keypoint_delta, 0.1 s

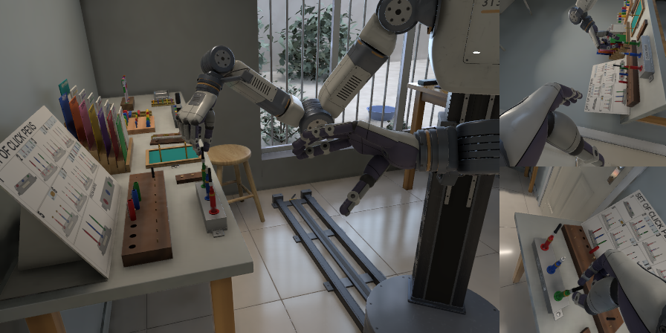R -131 314 865, -1 100 1, -54 0 -84, 5, tips 15 32 124, 16 60 125, 6 44 70, -10 41 62, -21 40 56. L 105 245 519, -83 52 -19, 47 49 -74, 96, tips 15 12 123, 21 -106 124, 4 -106 125, -13 -107 122, -28 -104 102. Base. Camera 453, -1 39 92, 100 4 0

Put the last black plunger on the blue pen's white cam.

R500500500502500504498500496t500500500i500502500m500499503r500499502l500499502 B500500500
